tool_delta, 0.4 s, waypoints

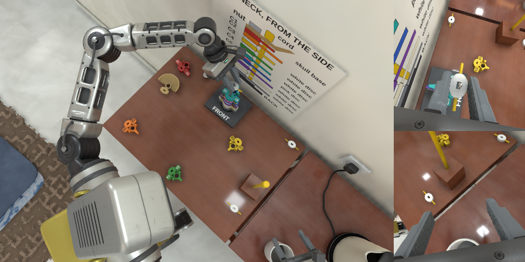R 282 929 -121, -19 73 66, 96 0 27, 74. L 121 860 356, 47 79 -40, -65 0 -76, 24. Base. Camera 1117, 0 97 23, 100 0 0

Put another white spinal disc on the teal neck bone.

R500500500 L465499544500500500486 B500500500
